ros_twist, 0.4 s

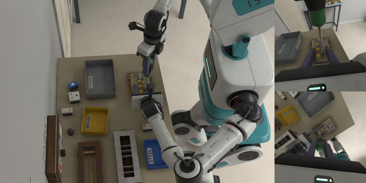R 387 -19 197, 1 0 -100, -60 -80 0, 29. L 402 -48 29, 9 -85 -51, -99 -11 0, 50. Base. Camera 510 872 1243, -6 -59 -80, -100 2 5

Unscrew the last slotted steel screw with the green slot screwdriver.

right_twist: {linear: {x: -0.002, y: -0.001, z: -0.008}, angular: {x: 0.00, y: 0.00, z: -0.14}}
right_gripper: {position: 0.000}
left_twist: {linear: {x: 0.000, y: 0.000, z: 0.000}, angular: {x: 0.00, y: 0.00, z: 0.00}}
left_gripper: {position: 0.050}
cmd_vel: {linear: {x: 0.000, y: 0.000}, angular: {z: 0.000}}
